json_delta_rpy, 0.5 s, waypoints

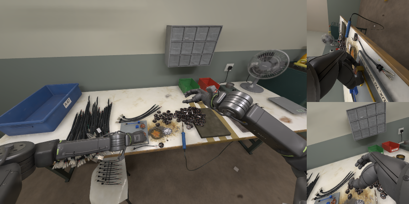R 516 -223 297, 44 70 -56, 86 -50 6, 39, tips 13 14 104, 20 65 105, 5 66 105, -8 34 56, -17 33 50. L 506 21 20, 60 2 -80, -3 100 0, 3, tips 14 -27 91, 15 -48 92, 6 -37 54, -8 -33 49, -18 -33 44. Base. Head -8 38. Camera 138 -13 588, 78 -11 -62, -14 -99 0

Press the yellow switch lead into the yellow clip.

{"right": {"position": {"x": 0.3, "y": 0.1, "z": -0.1}, "thumb": {"thumb_x": 0.1, "thumb_y": -0.3, "thumb_z": 0.0}, "index": {"index_x": 0.0, "index_y": 0.2, "index_z": 0.0}, "middle": {"middle_x": 0.0, "middle_y": 0.5, "middle_z": -0.1}, "ring": {"ring_x": 0.0, "ring_y": 0.0, "ring_z": 0.1}, "little": {"little_x": 0.3, "little_y": 0.0, "little_z": 0.0}}, "left": {"position": {"x": 7.9, "y": 2.8, "z": 15.6}, "rotation": {"roll": -1.9, "pitch": 0.9, "yaw": 1.0}, "grip": 0.00, "thumb": {"thumb_x": 1.0, "thumb_y": -10.0, "thumb_z": -3.9}, "index": {"index_x": 2.0, "index_y": 9.1, "index_z": -4.8}, "middle": {"middle_x": 0.0, "middle_y": -1.0, "middle_z": -1.7}, "ring": {"ring_x": 0.0, "ring_y": -1.0, "ring_z": -1.4}, "little": {"little_x": 0.0, "little_y": -1.2, "little_z": -1.3}}, "base": {"forward": -0.1, "left": 0.0, "turn_left": 0.0}, "head": {"pan": 0.1, "tilt": 0.0}}
